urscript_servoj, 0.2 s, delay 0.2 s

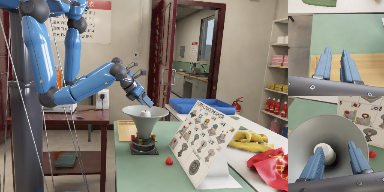R joints -5 3 116 28 -79 147, 549 -67 265, 54 52 -67, 69 -73 -1, 48. L joints 25 -12 135 10 -79 160, 461 352 276, 70 14 -70, 9 -99 -11, 22. Torso joints 747. Base. Camera 641 -1115 493, -10 98 -18, 99 11 5
servoj([-0.0954, 0.0505, 2.0303, 0.4915, -1.3839, 2.5730]) # right
rq_move(124) # right
servoj([0.4369, -0.2064, 2.3587, 0.1758, -1.3720, 2.7881]) # left
rq_move(196) # left
set_torso([0.747])
set_base([0.000, 0.000, 0.0000])

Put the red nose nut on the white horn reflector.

servoj([0.0599, 0.1488, 1.8666, 0.5233, -1.3546, 2.4982]) # right
rq_move(125) # right
servoj([0.4374, -0.2072, 2.3587, 0.1762, -1.3700, 2.7877]) # left
set_base([0.000, 0.000, -0.0001])
